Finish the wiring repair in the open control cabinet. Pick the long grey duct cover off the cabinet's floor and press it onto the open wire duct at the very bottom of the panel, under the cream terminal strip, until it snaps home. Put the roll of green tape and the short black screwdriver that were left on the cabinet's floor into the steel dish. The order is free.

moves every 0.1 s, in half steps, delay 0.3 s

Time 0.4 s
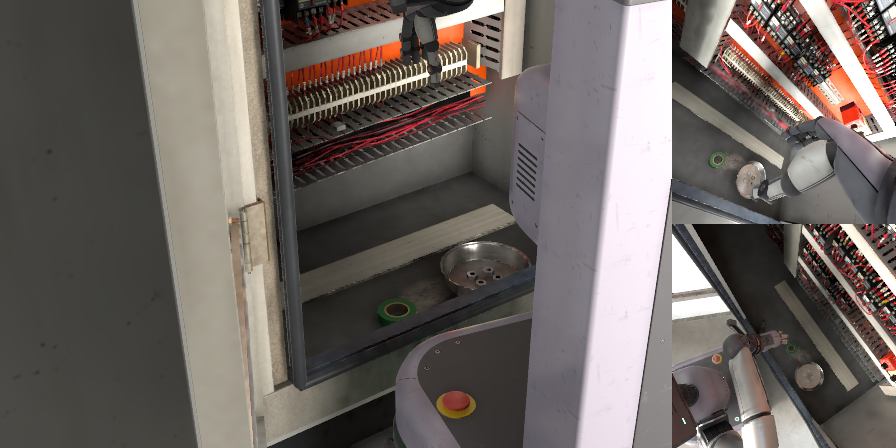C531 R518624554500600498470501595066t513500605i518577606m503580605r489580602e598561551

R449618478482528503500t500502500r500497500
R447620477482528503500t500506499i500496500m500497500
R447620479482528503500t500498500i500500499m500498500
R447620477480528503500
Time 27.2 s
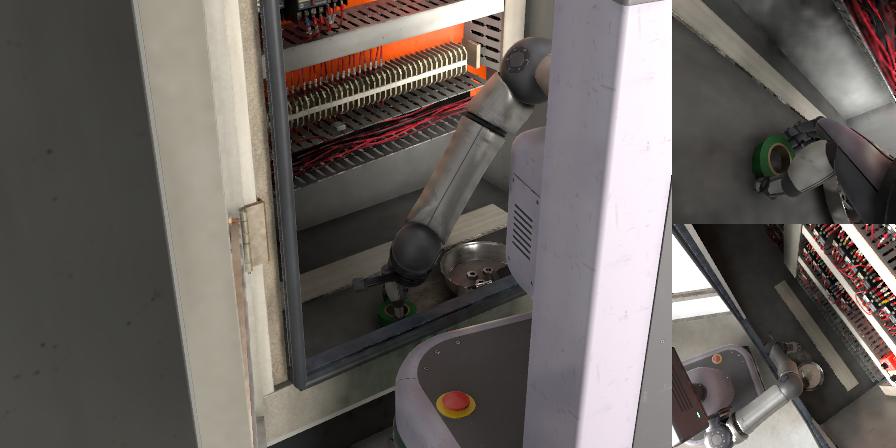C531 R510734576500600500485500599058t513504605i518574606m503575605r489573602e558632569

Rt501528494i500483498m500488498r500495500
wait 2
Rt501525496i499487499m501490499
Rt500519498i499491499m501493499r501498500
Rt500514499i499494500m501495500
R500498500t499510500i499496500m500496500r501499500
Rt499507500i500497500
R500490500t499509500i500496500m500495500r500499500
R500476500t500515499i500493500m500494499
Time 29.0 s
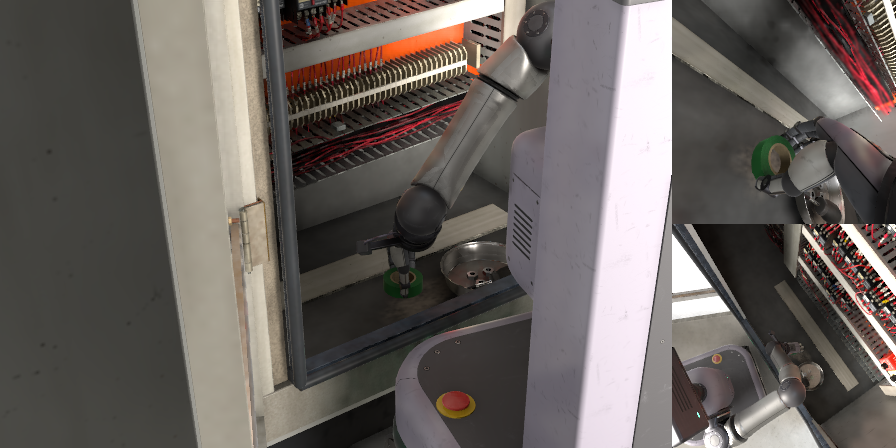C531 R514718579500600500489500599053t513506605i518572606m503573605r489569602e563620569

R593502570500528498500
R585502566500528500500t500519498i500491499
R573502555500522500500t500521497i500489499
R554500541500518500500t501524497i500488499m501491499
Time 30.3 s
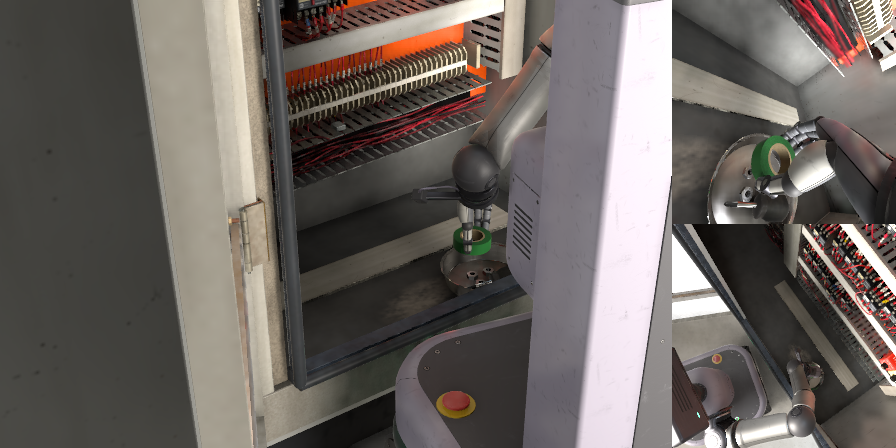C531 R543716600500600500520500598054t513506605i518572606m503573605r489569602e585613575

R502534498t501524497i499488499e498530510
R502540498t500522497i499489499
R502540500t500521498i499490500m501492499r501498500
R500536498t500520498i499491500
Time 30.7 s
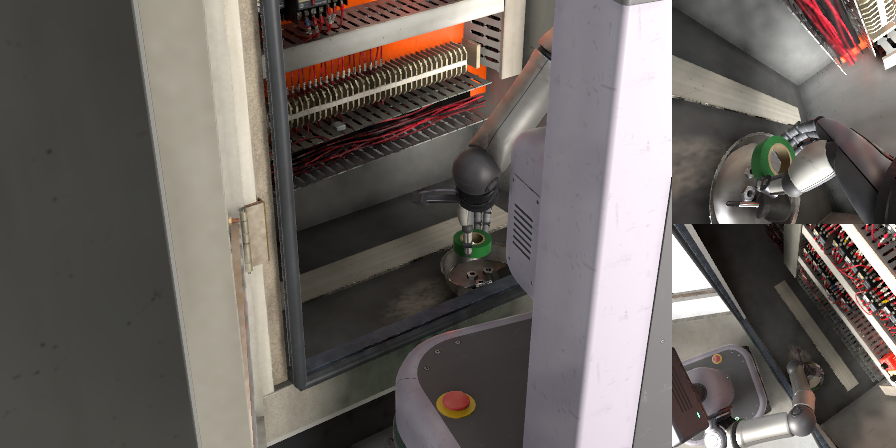C531 R543718600500600500520500598053t513506605i518572606m503573605r489568602e584614575

R500532500t500519498
R500530498t500522497i499489499m500491499
R500524500t501526496i499487498
Rm500490498
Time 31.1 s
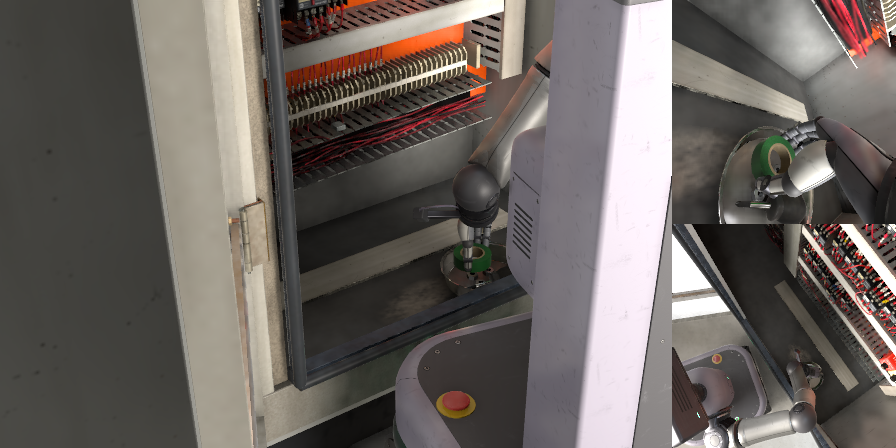C531 R543725600500600500520500598054t513506605i518572606m503573605r490569602e583620577

R500504500t501524496i499488499m501491498
Rt500520498i499490500m501492499
Rt500516499i499493500m501494499r500498500
Rt499512499i499494500m500495499r500499500
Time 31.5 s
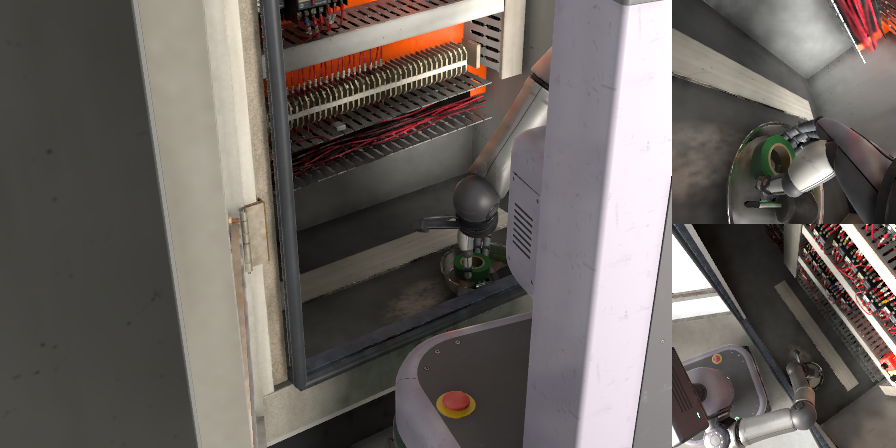C531 R543729600500600500520500598053t513506605i518572605m503573605r490569602e582623577

Rt500506500i500497500m500497500
R500498500t500501500i500499500m500499500r501500500
Rt500499500i500501500m500501500r500502500
Rt500498500i500503500m500503500r500503500
Rt500497500i500504500m500504500r500504500
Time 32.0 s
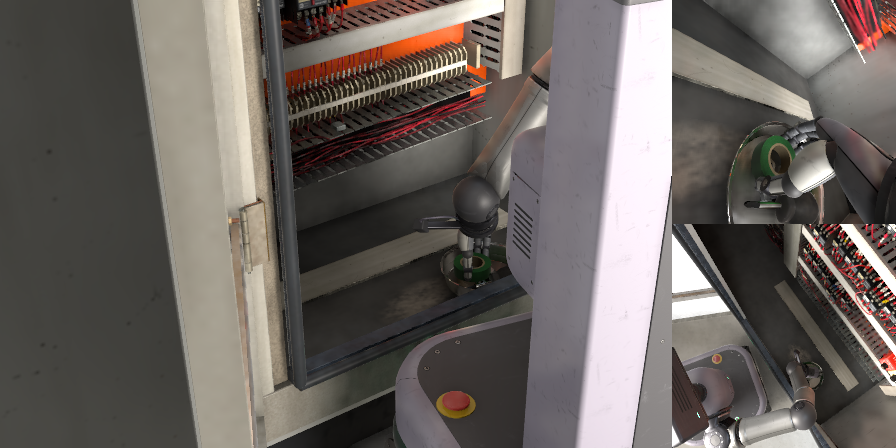C531 R543729600500600500520500598055t513505604i518572605m503573605r489569602e582624577

Rt500494500i500506500m500506500r500510500
Rt500496500m500504500
hold
Rm501500500
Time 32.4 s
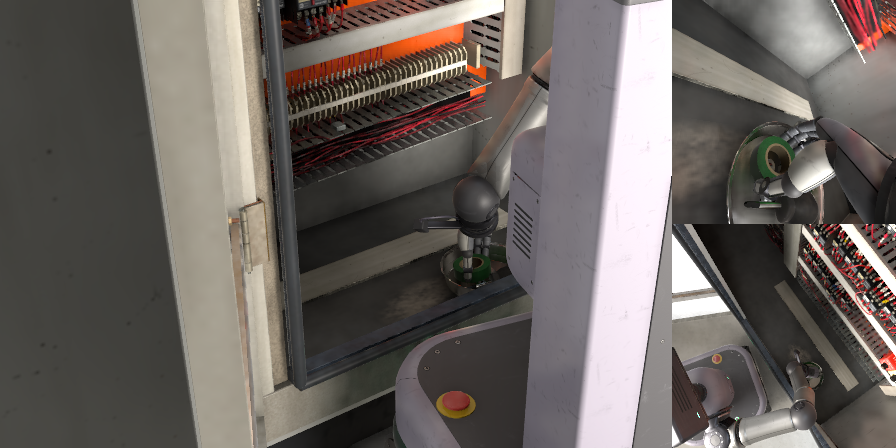C531 R543729600500600500520500598060t513503605i518575606m503576605r490572602e582623577

hold
R500488500
R500472500
R500458500
R500454500
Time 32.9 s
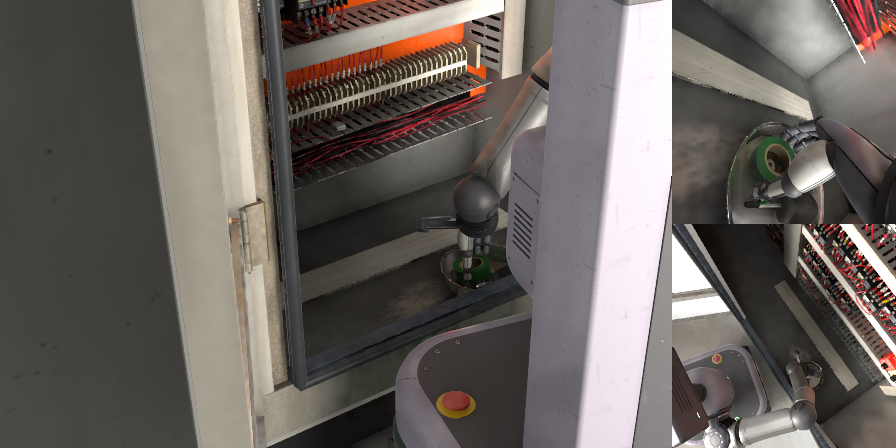C531 R543729600500600500520500598069t513498604i518580606m503580605r489580602e582623577

R500462500
hold
R500490498
hold
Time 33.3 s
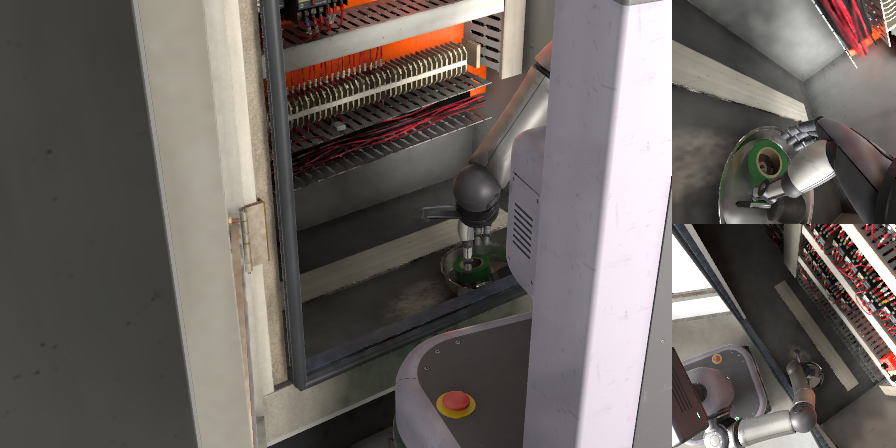C531 R543723600500600500520500598069t513498604i518580606m504580605r489580602e583619577

hold
hold
R486500503500494500500t500492499i500508499m500509500r500508500
R468504508500486500500t500491499i500509499m500510500
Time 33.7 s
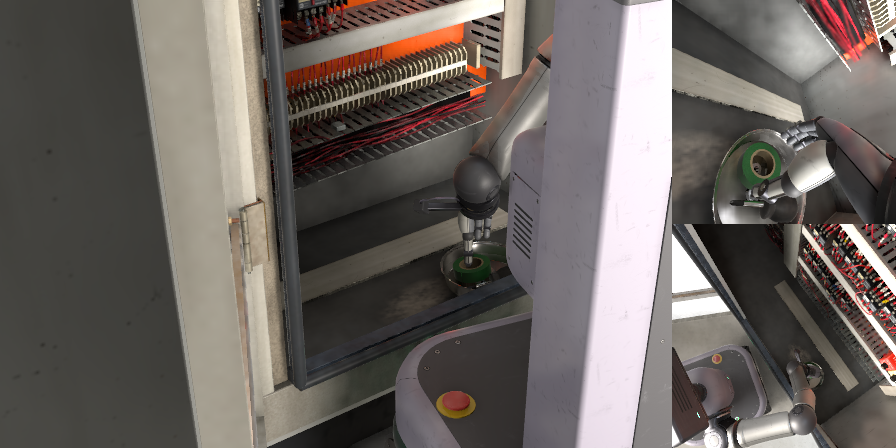C531 R543720600500600500520500598069t513498604i518580606m504580605r489580602e584617576

R445508513500476500500i500507499r500507500
R425510518502468498500
R409512518502460498500r500502500
R401514521502456498500
R399514523500454498500
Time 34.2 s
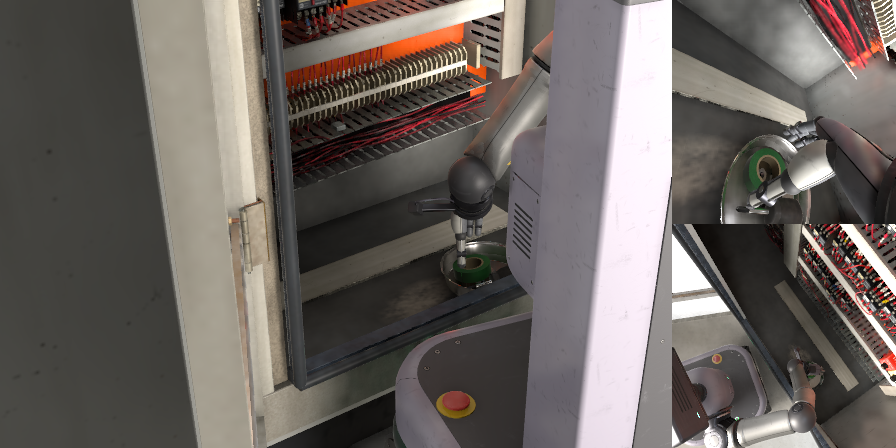C531 R539721601500600500513500599081t513490603i518589604m504589605r489588602e582618576

R397514523500454498500
R397514523500454498500
R397514523502454500500
R403514523502456500500
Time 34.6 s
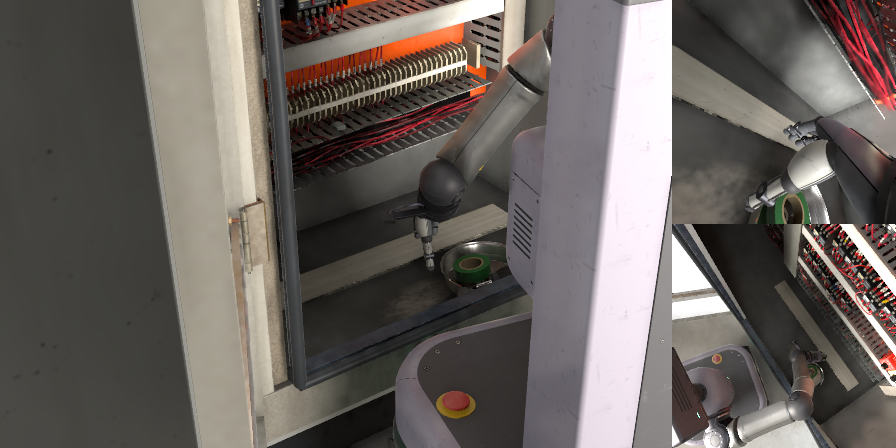C531 R523724605502600501489500599081t513489603i518589604m504590605r489590602e573622574

R411512520502460500500
R429510515502468500500
R448506510502478500500
R472502507500488500500
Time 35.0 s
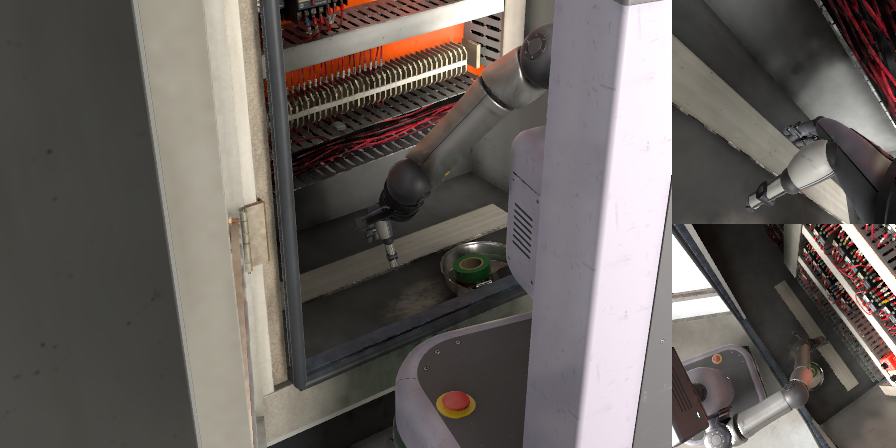C531 R505726609503600501463500593081t513489603i518589604m504590605r489590602e564629572

R486500503
hold
hold
hold
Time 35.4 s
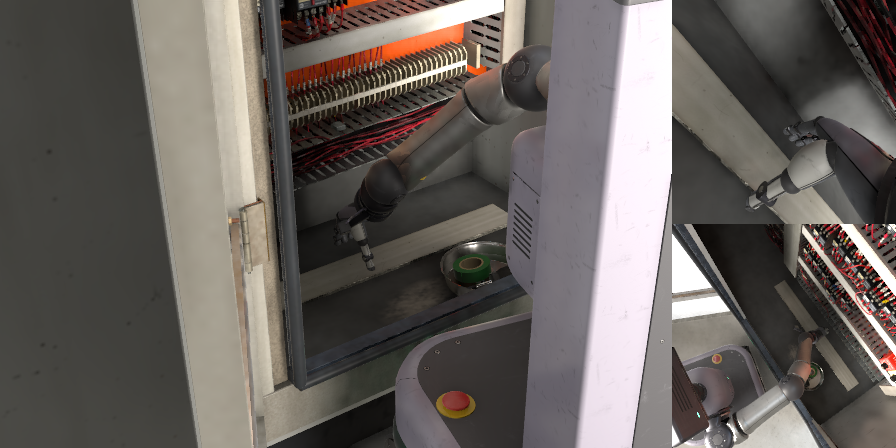C531 R495728611503600502449500586081t513489603i518589604m504590605r489590602e559635569

hold
Rr500498500
Ri501500500r500482501
Rm501500500r501455489
Ri502500500r502448463
Rm501500500r502467455
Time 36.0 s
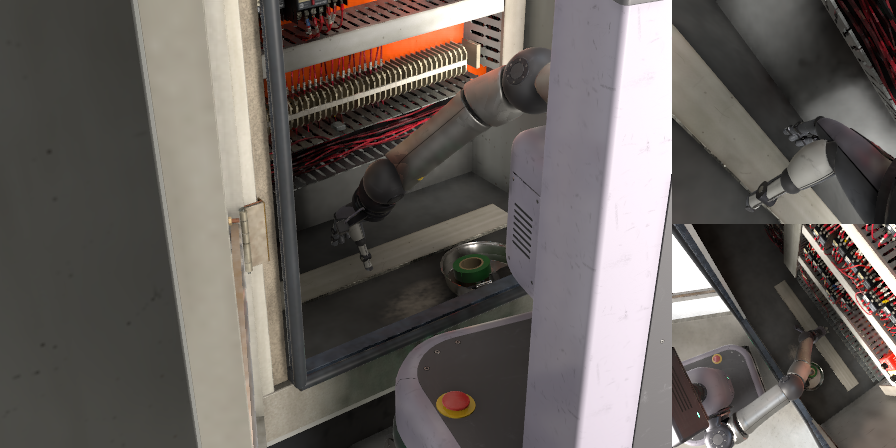C531 R494728611503600502448500586081t513489603i518589604m504590605r489590602e559636569

Rm501500500r501490470
Rr501499489
Rr500500495
R500500500
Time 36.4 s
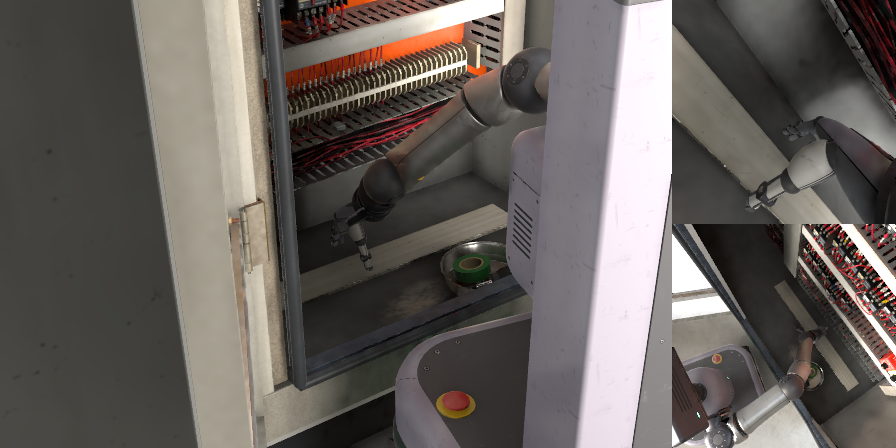C531 R494728611503600502448500586081t513489603i520588605m505590605r491534569e559636569

R500514500
R500528500
R500534498
R500532498
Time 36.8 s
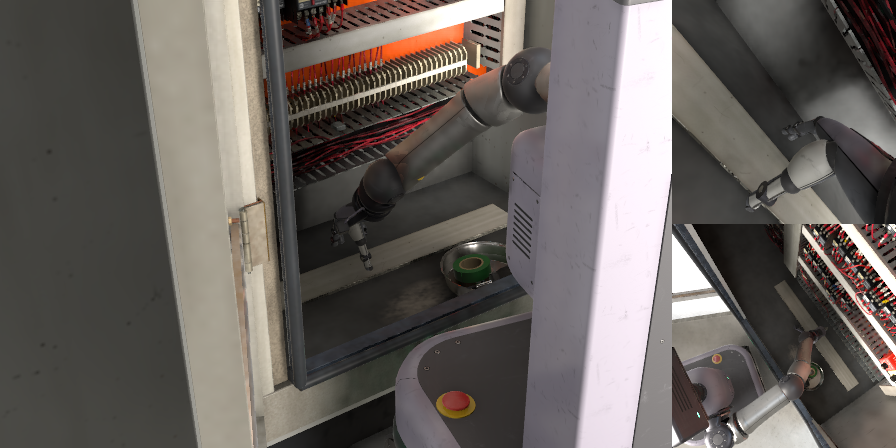C531 R494728611503600502448500586081t513489603i520587605m505590605r491534556e559636569

R500526498
R500522500
R500514500
hold
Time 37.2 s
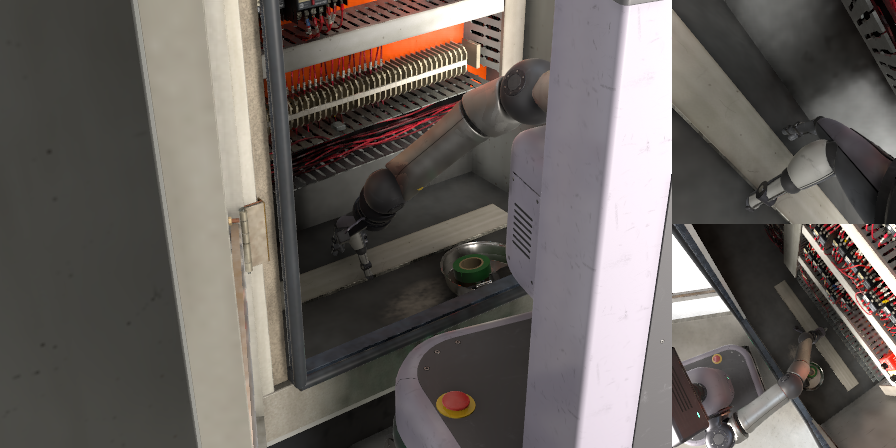C531 R494733611503600502448500586081t513489603i520587605m505590605r491534556e558640569

hold
hold
Rt500508501i500492500m500491500
Rt500512501i500488500m500487500
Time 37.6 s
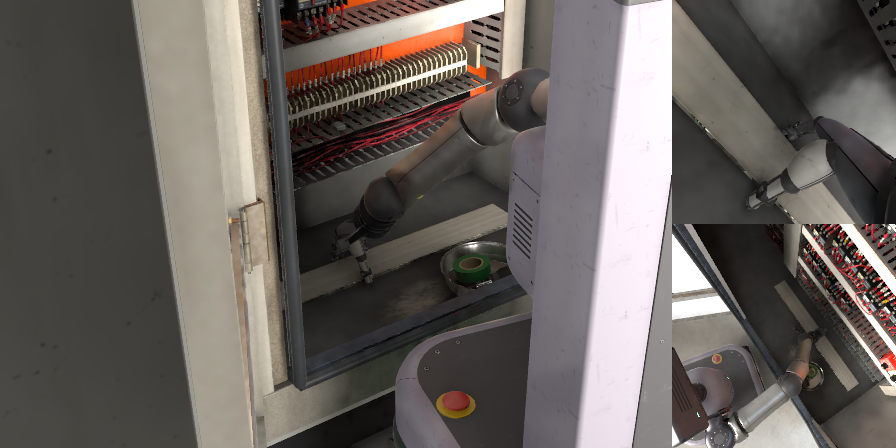C531 R494736611503600502448500586081t513489603i520587605m505589605r491534556e558643568

Rt500507501i500490500
Ri500501500m500494500
Rt500507501i500497501m500498501
Rt500518501i499491501m500493501r500500498
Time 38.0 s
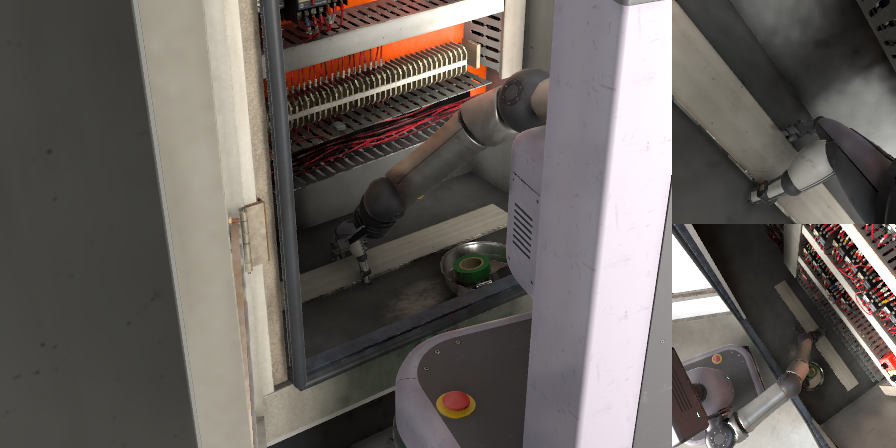C531 R494736611503600503448499586073t513496604i520581605m505583605r491534556e558643568

Rt501528500i499485501m500488500
Rt501530499i499484500m500486499r500500497
Rt501529499
Rr500500498
Rr500500498
Rr500500498
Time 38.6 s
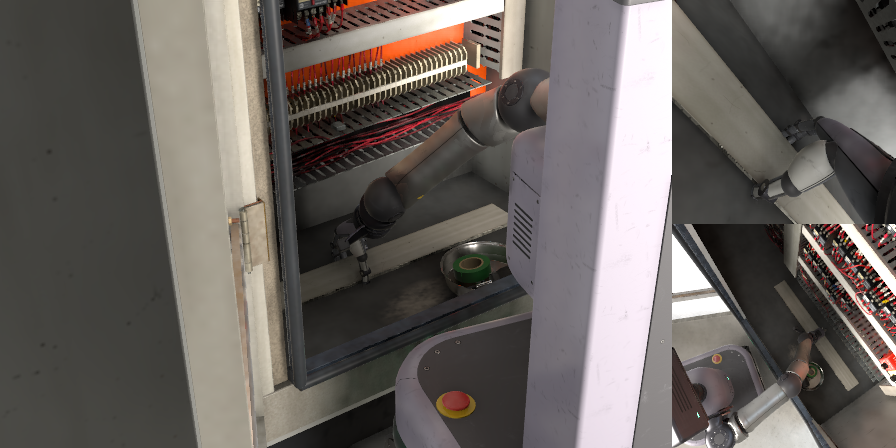C531 R494736611503600502448499586069t513499605i520580605m505580605r491534553e558643568

hold
Rr500501498
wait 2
R502498498r500501498
R502492496
R504484496
R502476496
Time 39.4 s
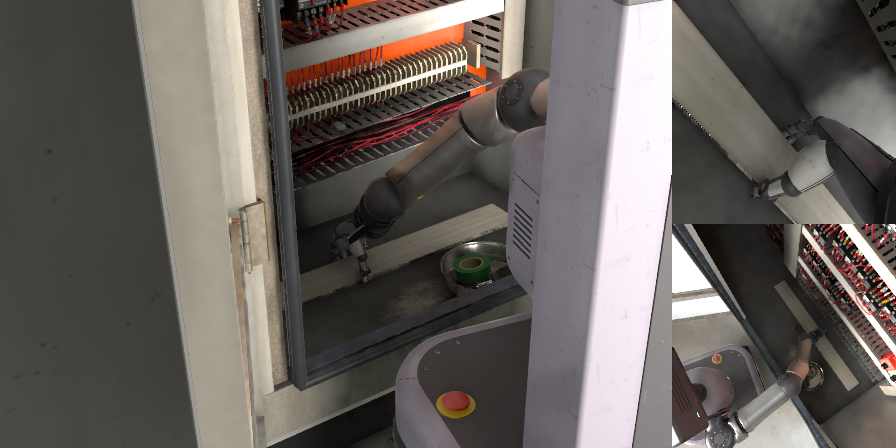C531 R494736611503600502448499586068t513499605i520579605m505580605r491535549e558643568

R502472498
R502472496
R502472498
R502472496
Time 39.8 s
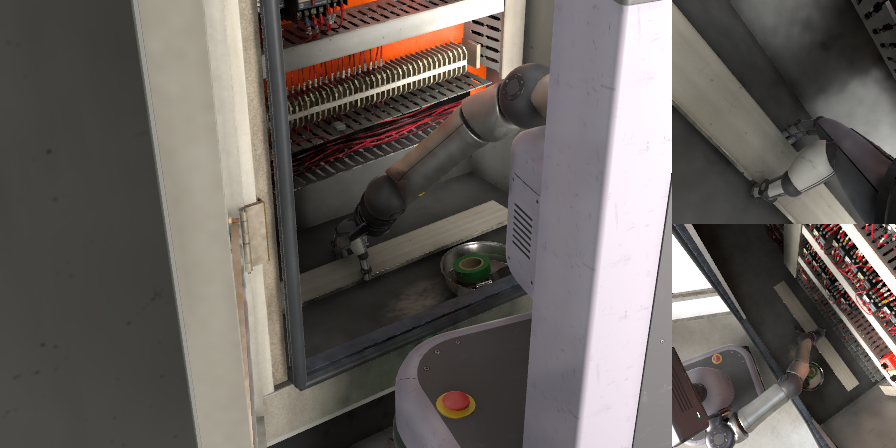C531 R495734611503600502448500586068t513499605i520579605m505580605r491536547e558640569

R502472496
R502474496
R502474498
R502474498t503528499r500501500
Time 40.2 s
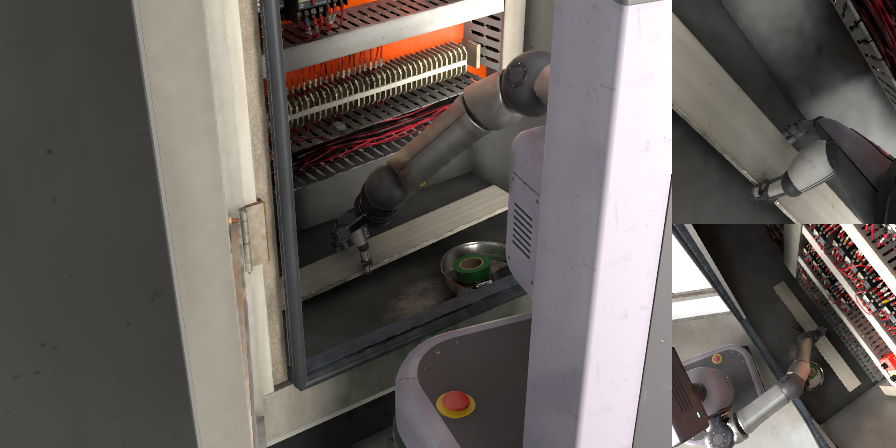C531 R495730610503600502448500586068t513499605i520579605m505580605r491536547e559636569

R502478498
hold
hold
hold
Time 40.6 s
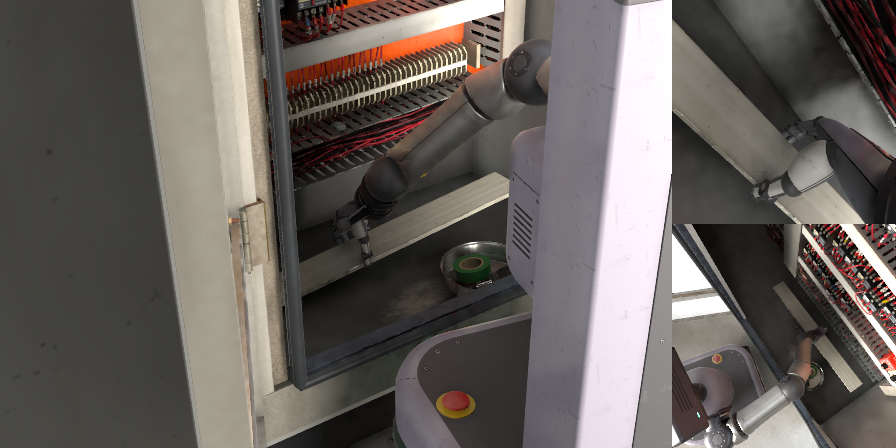C531 R495726610503600502448500586068t513499605i520579605m505580605r491536547e560632570

R502492498506500504500
R504486498512498507500t500529499
R506476496523498513500
R508468494531498519500
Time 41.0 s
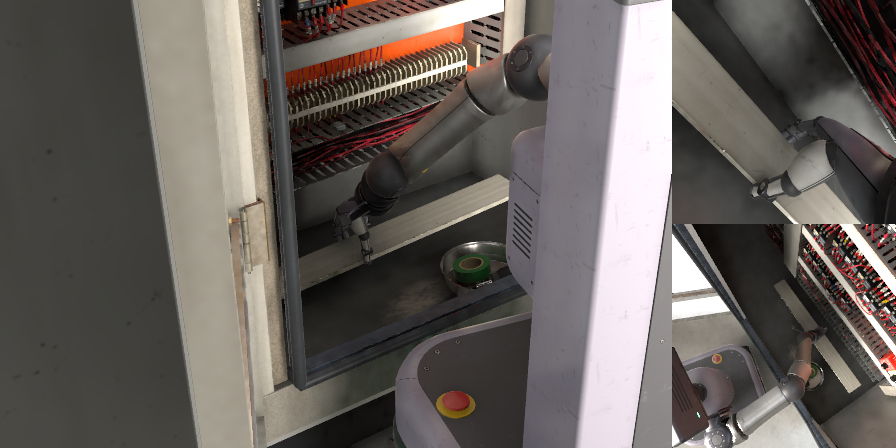C531 R495724609503600502448500586068t514498605i520579605m505579605r491537547e560631570

R506462492537498522500
R506460492539498524500
R504460492541498526500e527508515
R506460494541498526500
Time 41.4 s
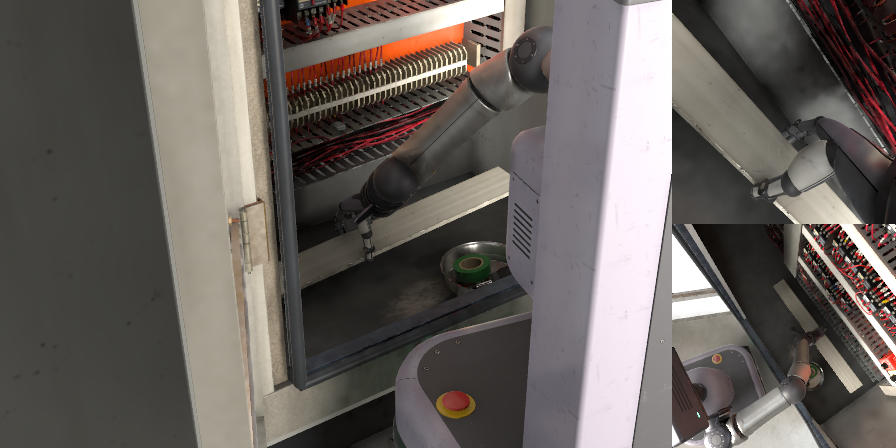C531 R496721609497599513448487584068t513498605i520579605m505579605r491537547e562628570

R504462494543498526500
R504464494543496526500
R504466494543498524500
R504466496543498524500
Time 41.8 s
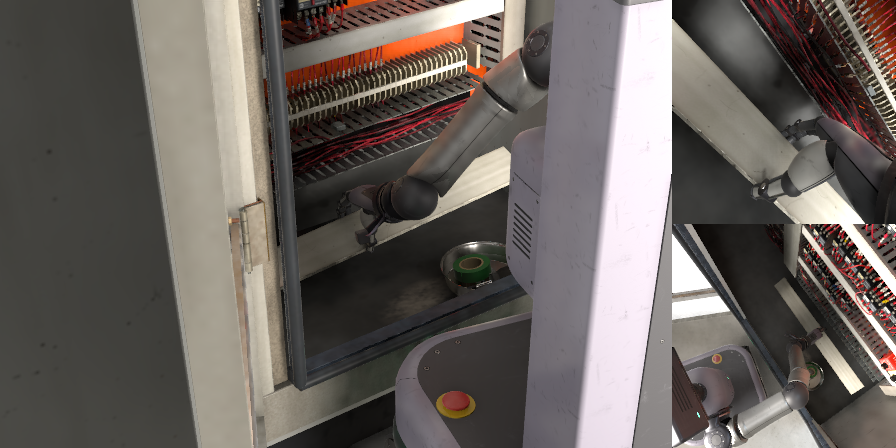C531 R497715609483592536451461578068t513498605i520579605m505579605r491537547e567628573

R504468496541498524500
R504468498543498524500
R502468498543498522500
R502470500543498522500
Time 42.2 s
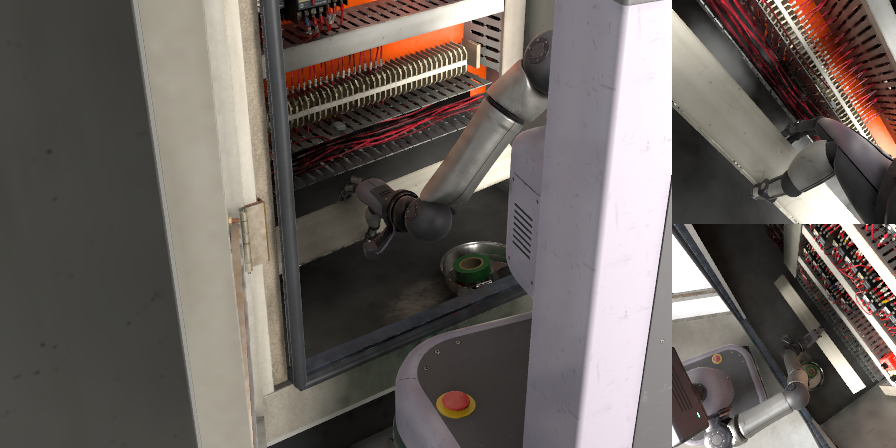C531 R497708609470576557458436564068t513498605i520579605m505579605r491537547e567631573

R502470502543498522500
R500472502543498522500
R500472502543498522500
R500472502543498522500
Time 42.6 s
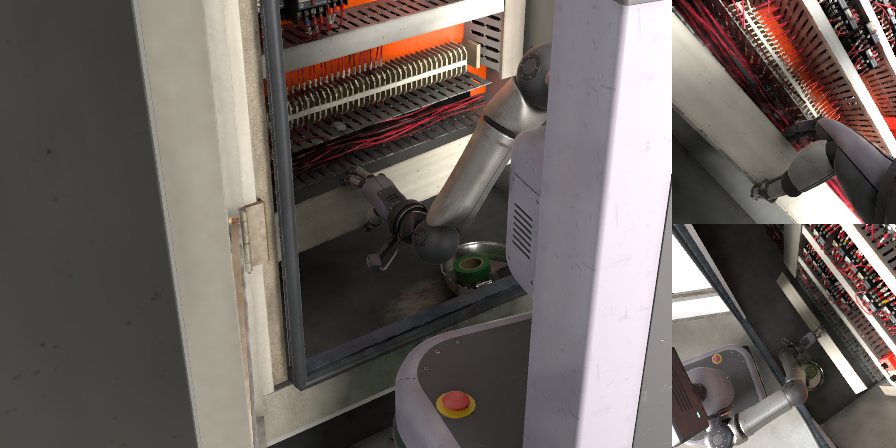C531 R497703609460555573467417544068t513498605i520579605m505579605r491537547e564636572

R500474504541500522500
R500476504539500520500e498550490
R498480504531500517500e506544494
R500486502523500511500e510534498
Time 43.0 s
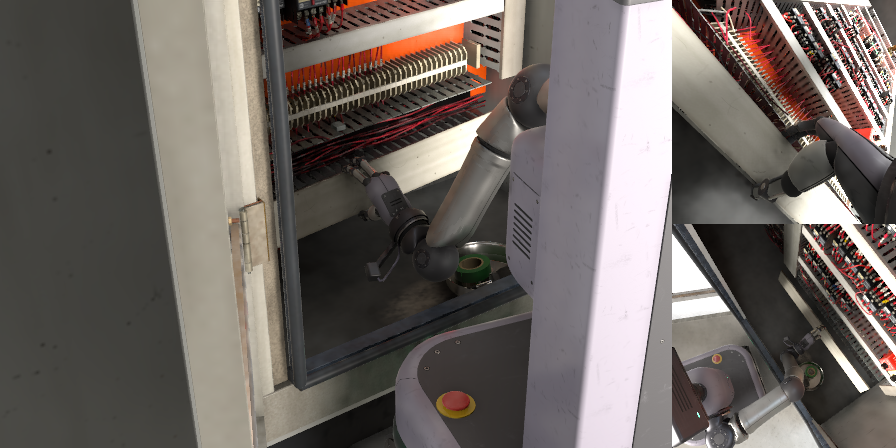C531 R497697610453529584479405521068t513498605i520579605m505579605r491537547e561643570

hold
hold
R500496500
hold
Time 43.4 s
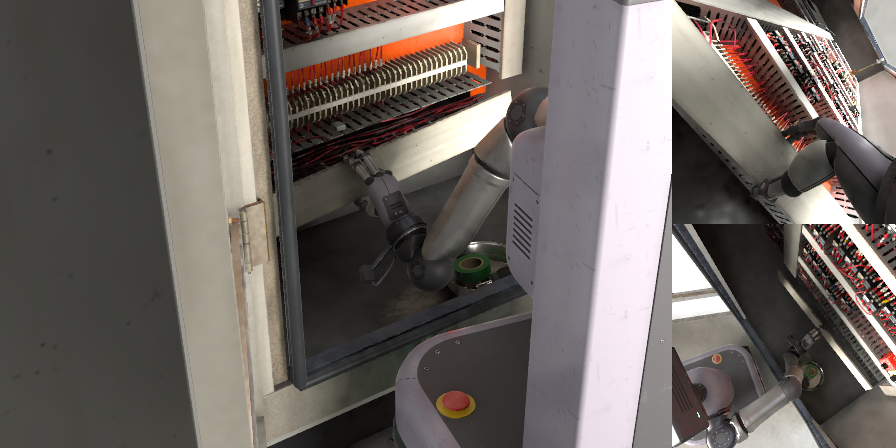C531 R497693611451507587489401502068t513498605i520579605m505579605r491537547e561650569

hold
hold
R494498510502500502500
R487498521
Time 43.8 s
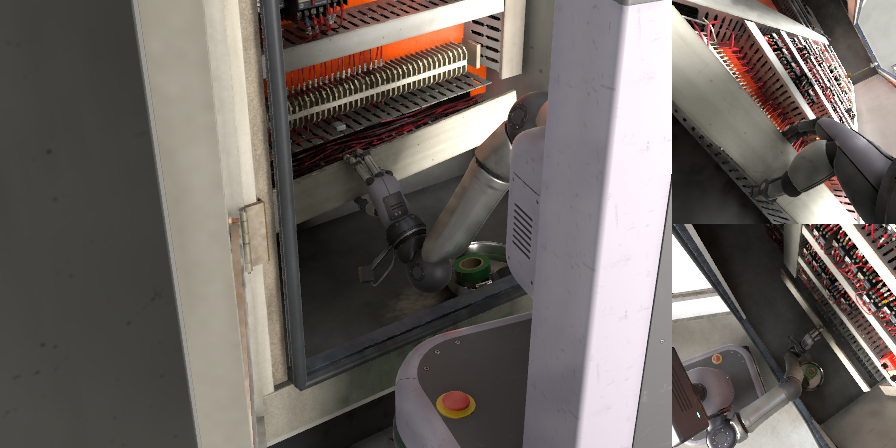C531 R497693611451505587489401500068t513498605i520579605m505579605r491537547e561651569

R483498529504500502500
R481498531
R481498531504498502500
R481498529
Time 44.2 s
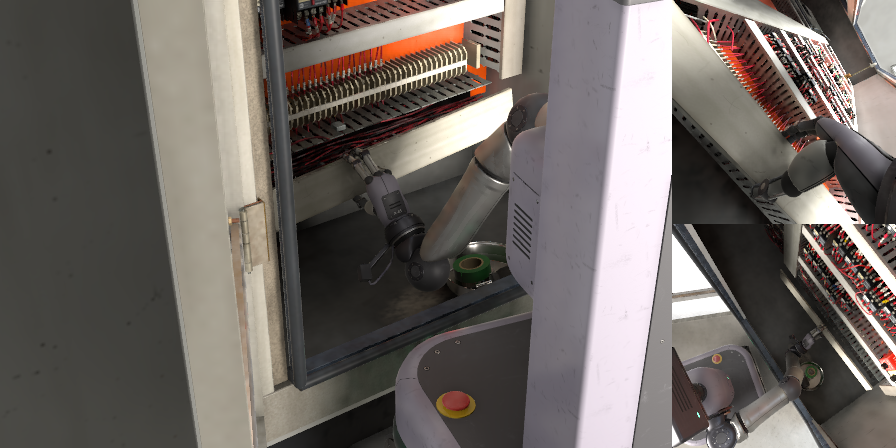C531 R496693612451504587490401499068t513498605i520579605m505579605r491537547e561652568

R483498523502500502500
R487496519500500502500
R491498514498500504500
R495496512
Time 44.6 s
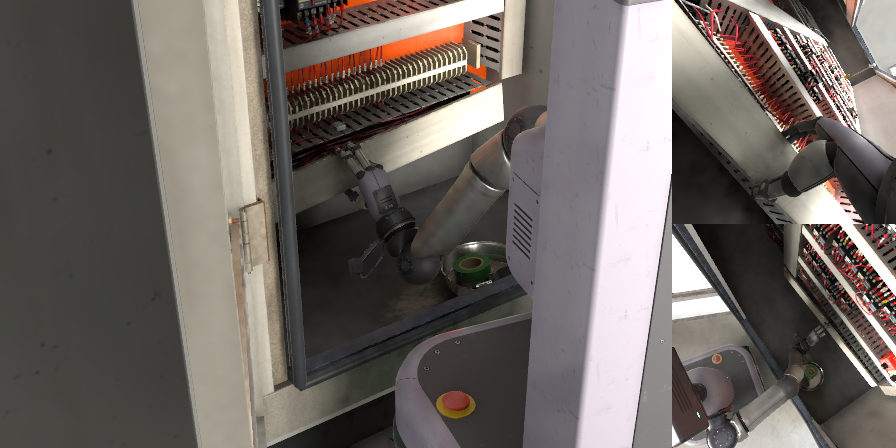C531 R493693618451502587491400497068t513498605i520579605m505579605r491537547e560656566

R496496506496498506500
R500494502498498508500
R504496494498494508500
R508494490500494506500
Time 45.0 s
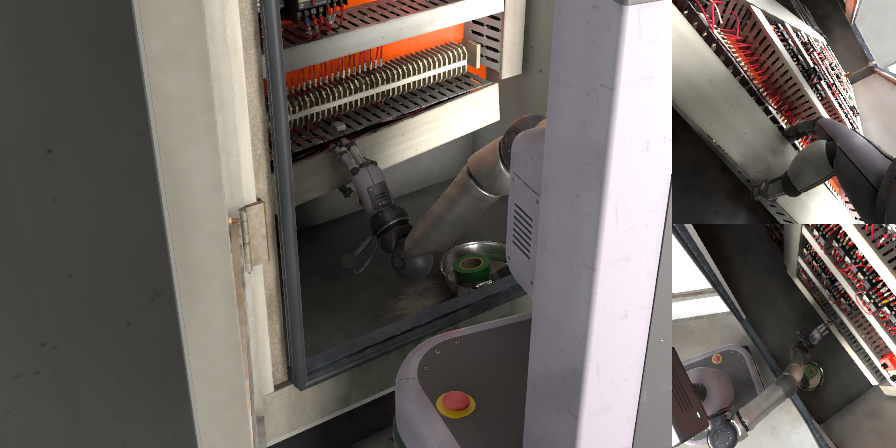C531 R491693621451501587493400497068t513498605i520579605m505579605r491537547e559659565

R508492490502494504500
R506490492504494502500
R502488496506496502500
R500486498
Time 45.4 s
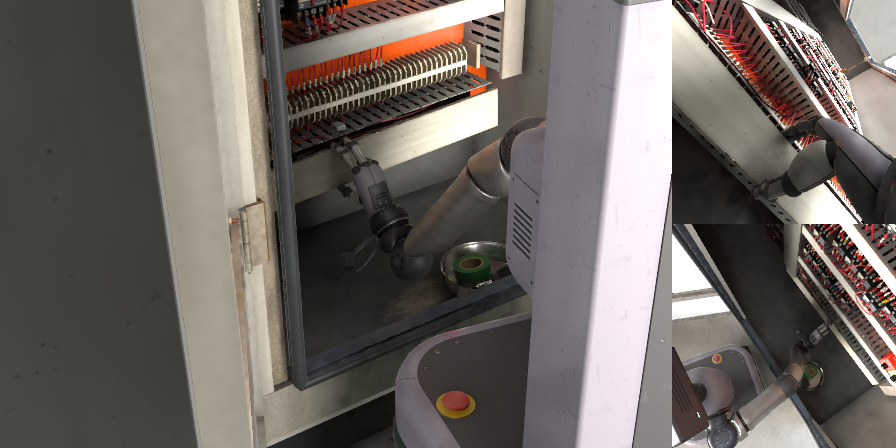C531 R491692620448500586497400498068t513498605i520579605m505579605r491537547e559659565

R498488500504500502500
R500492500
hold
hold
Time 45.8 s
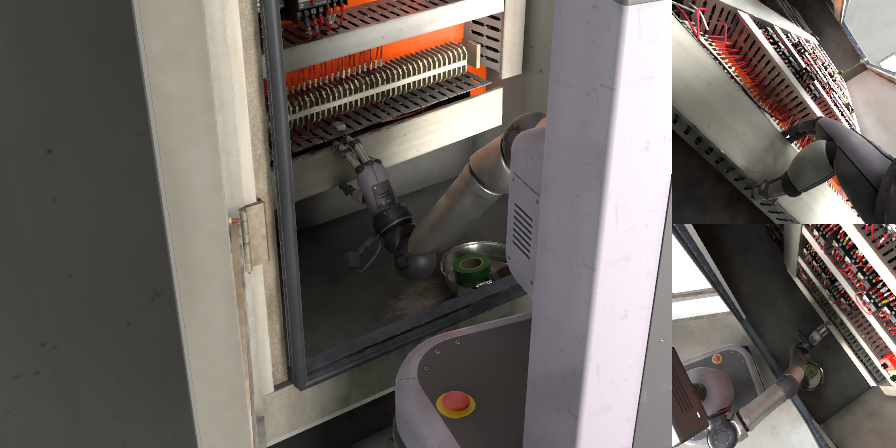C531 R492690619446498584498400496068t513498605i520579605m505579605r491537547e560658565

hold
R498498502502500502500
R496498504502500504500
R496498504
R496496504502500506500
